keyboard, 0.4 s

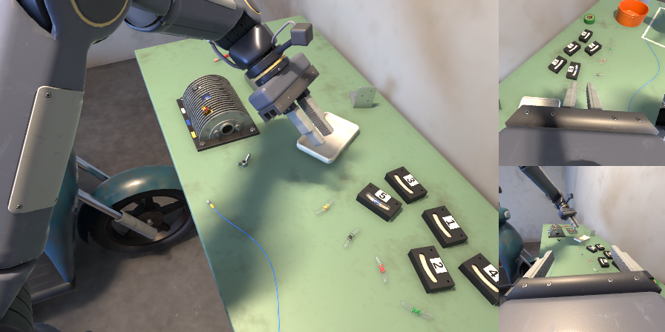R 158 374 34, -3 7 100, 98 -18 4, 110. L 111 429 440, 63 66 -42, -59 5 -81, 18. Camera 572, -1 76 65, 100 1 0

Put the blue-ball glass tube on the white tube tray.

L> d58 f43 w2 i2 e8 j7
